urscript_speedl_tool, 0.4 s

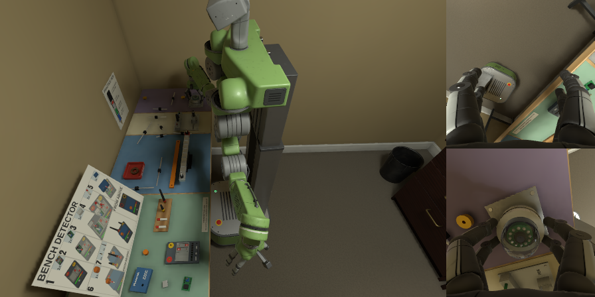R -200 940 1314, 0 100 0, 95 0 -31, 75, tips 18 -46 146, 18 46 146, -18 45 146, -18 -46 146. L 80 870 260, 0 100 0, -83 0 -56, 126, tips 18 74 147, 18 -74 147, -18 -74 147, -18 74 147. Base. Camera 974, -1 74 67, 100 1 0

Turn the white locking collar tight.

speedl(in_tool([0.001, -0.001, 0.000, -0.01, 0.00, -1.04]), a=5) # right
rq_move(146) # right
set_thumb([0.000, 0.018, 0.000]) # right
set_index([0.000, -0.021, 0.000]) # right
set_middle([0.000, -0.019, 0.000]) # right
set_ring([0.000, 0.021, 0.000]) # right
speedl(in_tool([0.000, 0.000, 0.000, 0.00, 0.00, 0.00]), a=5) # left
rq_move(0) # left
set_thumb([0.000, 0.000, 0.000]) # left
set_index([0.000, 0.000, 0.000]) # left
set_middle([0.000, 0.000, 0.000]) # left
set_ring([0.000, 0.000, 0.000]) # left
set_base([0.000, 0.000, 0.000])
